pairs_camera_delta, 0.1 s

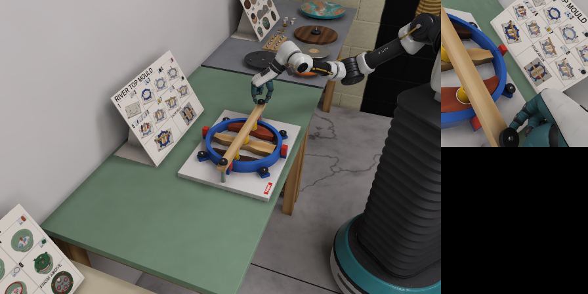R 164 -190 1631, 1 79 62, -99 9 -10, 15, tips 14 25 124, 16 64 126, 6 45 70, -10 41 62, -22 40 56. Base. Camera 970, -1 -79 -61

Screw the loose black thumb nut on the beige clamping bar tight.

position x=+0 y=+0 z=+0 rotation rx=+0.0 ry=+0.1 rz=+0.0 grip=+5 thumb thumb_x=-1 thumb_y=-3 thumb_z=+0 index index_x=+2 index_y=+4 index_z=+0 middle middle_x=+0 middle_y=+0 middle_z=-1 ring ring_x=+0 ring_y=+0 ring_z=+0 little little_x=+1 little_y=+0 little_z=+0 | base forward=+0 left=+0 turn_left=+0.0
